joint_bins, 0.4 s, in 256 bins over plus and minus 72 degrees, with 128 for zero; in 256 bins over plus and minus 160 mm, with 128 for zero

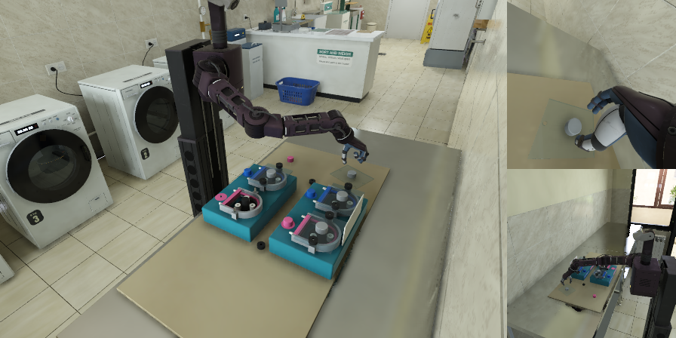R joints 66 29 -63 62 69 -56 -8, 652 -134 85, -1 0 -100, 84 55 -1, 47, tips 13 10 104, 20 69 105, 5 69 105, -8 34 55, -18 33 50. Torso joints 741. Base. Camera 718 -1154 691, -36 76 -55, 92 40 -5

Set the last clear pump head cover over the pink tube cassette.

127 124 129 120 130 131 120 149 128 128 128 128 128 128 128 128 128 128 128 128 128 128 128 128 128 128 128
